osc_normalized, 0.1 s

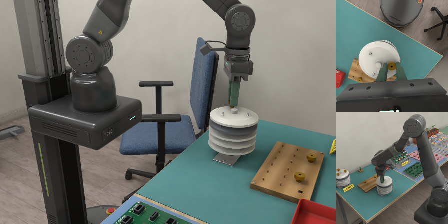R 506 86 158, 0 0 -100, -48 88 0, 23. Base. Camera 745 -754 480, -44 81 -39, 88 47 0

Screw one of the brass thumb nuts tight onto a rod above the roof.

[-0.001, 0.002, 0.001, 0.000, 0.001, 0.051, 0.32, 0.000, 0.000, 0.000]
